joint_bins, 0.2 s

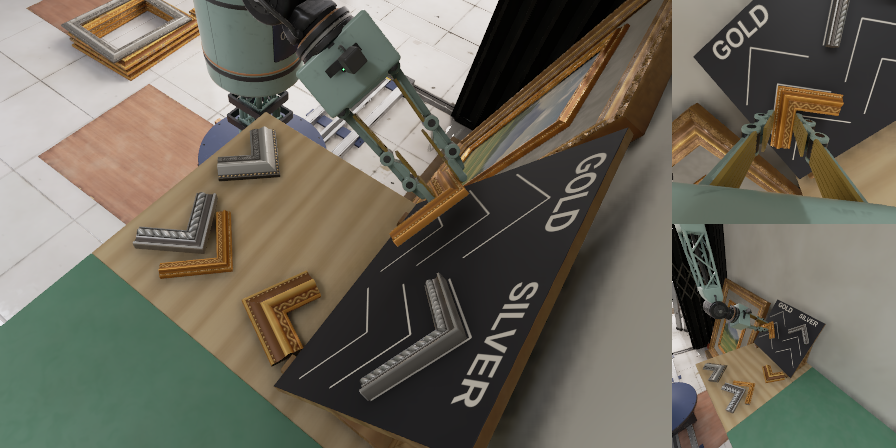R joints 43 36 135 -47 -53 52, 715 -366 204, 87 -1 -50, -36 -71 -61, 39. Torso joints 153. Base. Camera 791 -793 687, -25 47 -85, 81 59 8

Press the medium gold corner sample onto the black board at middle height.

124 132 123 132 129 128 1 128 128 128 128
